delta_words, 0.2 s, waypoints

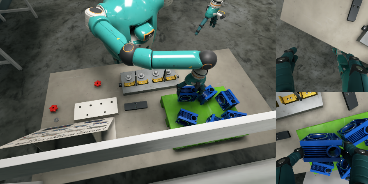R 251 637 368, 0 100 0, 100 0 -2, 78, tips 0 -49 145, 12 46 147, -12 46 146. L 430 601 823, 0 100 0, -83 1 -56, 126, tips 0 75 145, 12 -74 147, -12 -74 147. Base. Camera 822, -1 87 50, 100 1 0

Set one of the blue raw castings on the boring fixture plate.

R right 6 up 25 away 12 ccw 9 close 15t500539492i500469495m500468495 L left 1 tipaway 0 B500500500
